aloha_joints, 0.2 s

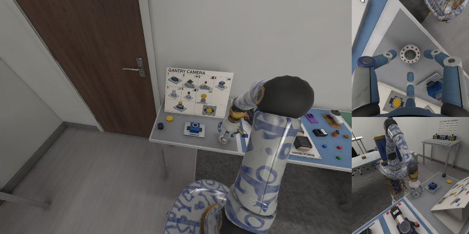R joints 7 32 0 109 0 39 -107, 498 -52 51, 0 1 -100, -17 99 1, 66, tips 0 -41 147, 35 20 146, -35 20 146. Torso joints 528. Base. Camera 17 163 727, 65 10 -76, 15 -99 0
[0.122, 0.563, 0.000, 1.904, 0.009, 0.676, -1.871, 0.46, 0.000, -0.041, 0.147, 0.035, 0.020, 0.146, -0.035, 0.020, 0.146, 0.528, 0.000, 0.000, 0.000]

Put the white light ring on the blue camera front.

[0.117, 0.572, -0.003, 1.905, 0.005, 0.664, -1.863, 0.46, 0.000, -0.041, 0.147, 0.036, 0.021, 0.146, -0.035, 0.020, 0.147, 0.528, 0.000, 0.000, 0.000]
